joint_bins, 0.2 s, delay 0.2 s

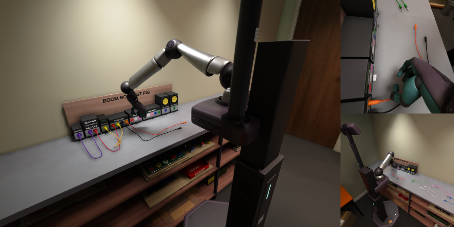R joints -10 71 35 65 119 -69 3, 633 209 95, 43 18 -88, -40 -84 -37, 10, tips 17 29 107, 18 65 108, 7 43 74, -10 41 65, -21 39 59. Torso joints 806. Base. Camera -315 594 515, 76 -53 -38, -58 -81 -3

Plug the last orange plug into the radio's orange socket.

140 126 124 133 143 115 151 27 128 128 128 128 128 128 128 128 128 128 128 128 128 128 128 128 128 128 128
